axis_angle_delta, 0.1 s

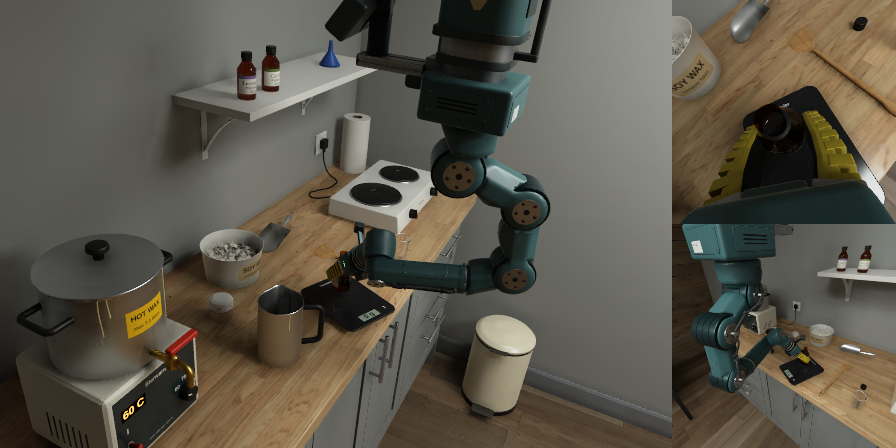R 273 -89 88, 56 -38 -73, -56 -83 0, 45. Base. Camera -234 1049 890, 38 -80 -47, -89 -46 8

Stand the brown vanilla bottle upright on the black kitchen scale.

position: 0.0 0.0 0.0; gripper: 3.6
